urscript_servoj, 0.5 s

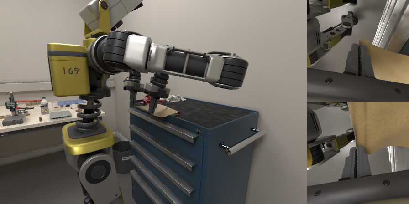R joints 76 41 -83 135 -88 85 2, 244 -78 439, -21 17 -96, 98 4 -21, 2. L joints 85 50 -92 138 -84 79 -5, 243 118 439, -20 -17 -96, 98 -4 -20, 2. Torso joints 483. Base. Camera -117 -626 614, 55 81 -20, 83 -56 0
servoj([1.3213, 0.7088, -1.4471, 2.3480, -1.5288, 1.4911, 0.0305]) # right
rq_move(250) # right
servoj([1.4855, 0.8803, -1.6133, 2.4070, -1.4712, 1.3808, -0.0833]) # left
rq_move(250) # left
set_torso([0.483])
set_base([0.000, 0.000, 0.0000])

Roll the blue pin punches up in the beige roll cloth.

servoj([1.2511, 0.7061, -1.5042, 2.2550, -1.6266, 1.4499, -0.0651]) # right
rq_move(247) # right
servoj([1.4043, 0.8639, -1.6667, 2.3107, -1.5718, 1.3396, -0.1635]) # left
rq_move(243) # left
set_base([0.000, 0.000, 0.0004])
